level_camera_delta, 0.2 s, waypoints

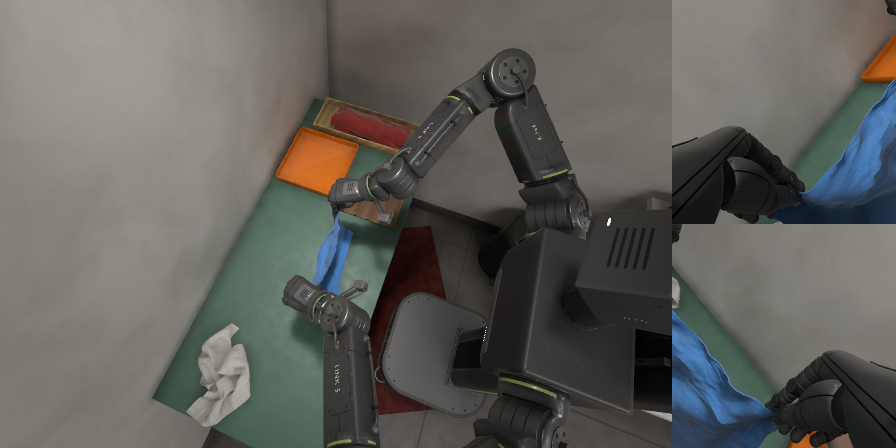R 0 763 366, -17 99 2, -98 -17 14, 0, tips 12 42 104, 22 43 106, 2 39 105, -11 38 102, -24 40 91. L -82 763 157, -14 99 10, 80 17 -57, 0, tips 14 -37 105, 21 -40 105, 7 -41 107, -11 -39 102, -23 -40 92. Base. Camera 1783, 0 92 39, 100 1 0

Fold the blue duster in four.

R480519509500501500500t503521490i494487494m502493496r500500500l500500500 L480519508501498500500t501477490i495510496m497509495r500500500l500499500 B500500500
